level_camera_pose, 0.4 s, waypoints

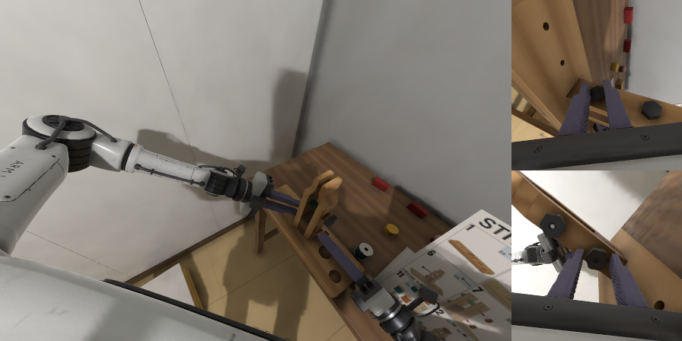R 191 479 190, -52 1 86, 43 86 26, 43. L 127 478 287, 90 44 -4, 43 -87 25, 22. Base. Head 15 47. Camera 562, 0 73 68, 100 0 0
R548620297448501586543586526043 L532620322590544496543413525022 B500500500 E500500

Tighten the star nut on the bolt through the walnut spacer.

R548620298448501586543587525022 L532620322590543496543413525000
